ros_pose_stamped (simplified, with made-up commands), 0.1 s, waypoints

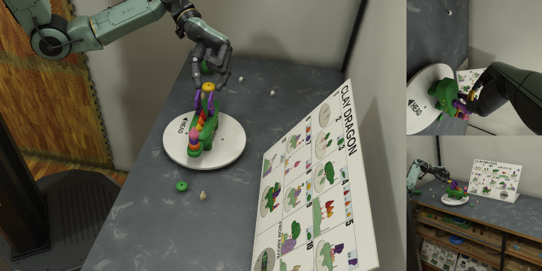R 523 -273 158, -40 -73 -54, 88 -48 0, 17, tips 20 31 149, 21 80 150, 8 54 78, -13 51 69. Base. Camera 251 -992 715, 24 68 -69, 94 -34 -1
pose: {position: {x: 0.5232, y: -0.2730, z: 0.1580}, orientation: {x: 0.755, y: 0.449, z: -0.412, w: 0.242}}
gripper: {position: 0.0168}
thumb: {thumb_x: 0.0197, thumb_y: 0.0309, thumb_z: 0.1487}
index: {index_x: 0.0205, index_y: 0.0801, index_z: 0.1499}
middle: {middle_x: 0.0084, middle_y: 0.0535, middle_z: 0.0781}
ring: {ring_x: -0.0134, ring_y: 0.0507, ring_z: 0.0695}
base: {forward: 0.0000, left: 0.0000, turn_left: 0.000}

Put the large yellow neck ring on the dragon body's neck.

pose: {position: {x: 0.5223, y: -0.2727, z: 0.1580}, orientation: {x: 0.753, y: 0.453, z: -0.409, w: 0.246}}
gripper: {position: 0.0021}
thumb: {thumb_x: 0.0206, thumb_y: 0.0365, thumb_z: 0.1474}
index: {index_x: 0.0213, index_y: 0.0747, index_z: 0.1487}
middle: {middle_x: 0.0084, middle_y: 0.0536, middle_z: 0.0782}
ring: {ring_x: -0.0135, ring_y: 0.0507, ring_z: 0.0696}
